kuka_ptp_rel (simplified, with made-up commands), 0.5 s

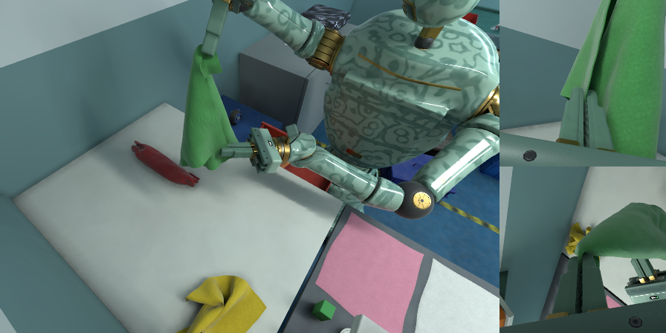R joints 144 45 -82 85 131 -116 135, 597 -264 1234, 63 8 -77, -61 -56 -56, 2. L joints 78 -9 -78 80 -28 -52 105, 608 -236 1018, 77 -59 26, -61 -79 0, 2. Torso joints 190. Base. Camera 854 4 1405, -50 -34 -79, -61 79 4

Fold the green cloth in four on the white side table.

R: PTP_REL {A1 -3.38, A2 1.38, A3 2.94, A4 -2.15, A5 3.52, A6 0.08, A7 -10.57}
R: GRIP(3.2)
L: PTP_REL {A1 4.52, A2 5.99, A3 0.03, A4 8.79, A5 20.10, A6 -2.44, A7 -10.09}
L: GRIP(3.0)
